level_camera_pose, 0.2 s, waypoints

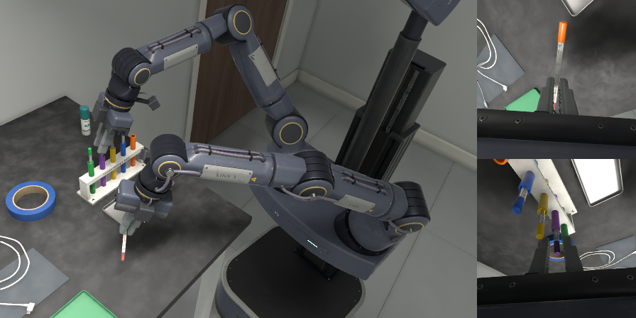R -216 757 827, -30 94 -18, 51 0 -86, 18. L -112 796 614, -33 94 -8, 92 34 18, 7. Camera 907, 11 67 74, 99 -17 0
R446689457470594482551500414018 L472699404467594492592534518007

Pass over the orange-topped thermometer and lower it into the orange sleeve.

R450670457477594476550491414028 L478685416464592513587528541000
